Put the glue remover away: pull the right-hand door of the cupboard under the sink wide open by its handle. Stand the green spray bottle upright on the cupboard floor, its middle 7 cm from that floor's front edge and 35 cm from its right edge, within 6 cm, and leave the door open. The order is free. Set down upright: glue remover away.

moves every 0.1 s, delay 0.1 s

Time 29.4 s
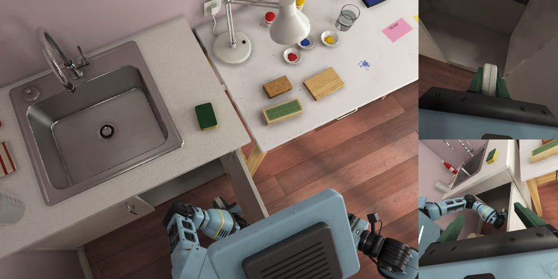C573 R586773270423544547564545562110e668807214 L510898302456561566584501555024e472820276

R500527501e499525498 L500519501e497524496
R501526501498500501500e500524499 L500519501e496524496
R501526501497500501500e500524499 L501520500e496525495
R501525502e500523501 L501519499e497524495
R500525502498500500500e499523500 L501519500e497524495
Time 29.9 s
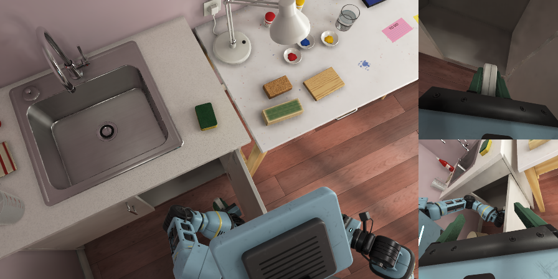C573 R586786271423545545563549560110e668818213 L510908302456560566584501555024e471831274

R500525501498500501500e500523499 L501519501e497524494
R501525501498500501500e500523499 L501519501e496525493
R501522501e500521503 L501516500e495525493
R500515501499500500500e501517507 L501511500501500499500e494522493
R500508501e500510505 L501505501e495515492
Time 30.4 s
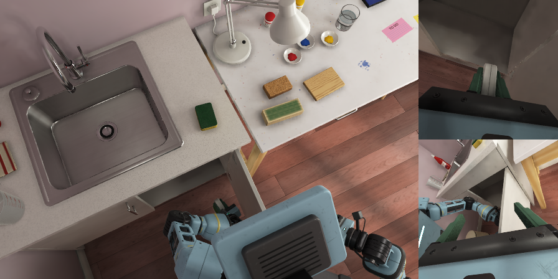C573 R586799272422545544563551559110e668832214 L511919302456560567584500555024e468846269

Le497506494
hold
hold
hold
L488503505
L474506512
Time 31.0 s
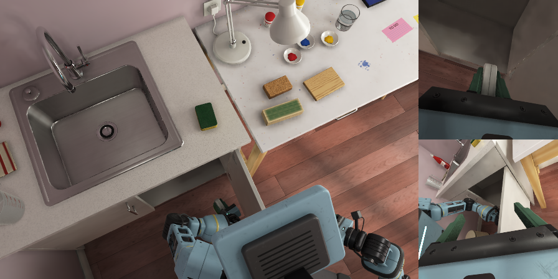C573 R586800272422545544563551559110e668833215 L511919303457560567584500555024e467848268

L463507517500500501500
L460508519
L457508520
L457508519
L457508519
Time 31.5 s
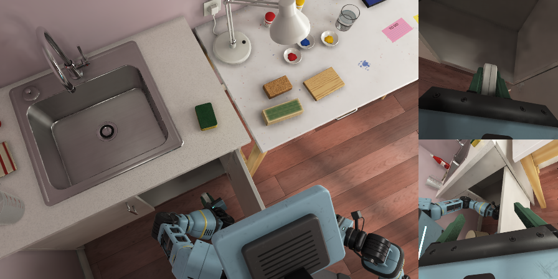C573 R586800272422545544563551559110e668833215 L490924313457560567584500554024e454841269

L457509519e485487503
L457509520e487488504
L457508520
L458508519
L458508519
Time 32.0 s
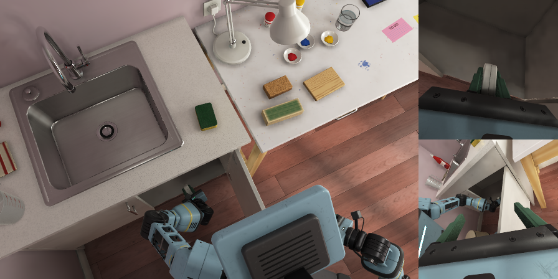C573 R586800272422545544563551559110e668833215 L469928323457560567584500554024e447835270

L458509519
L458509519
L458510519
L461510518
L469507513
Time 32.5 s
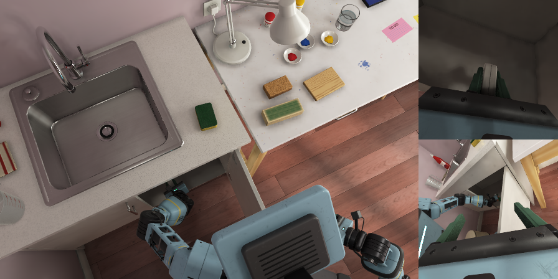C573 R586800272422545544563551559110e668833215 L446934334457560567584499554024e445834270

L477504509
L488502504
hold
hold
hold
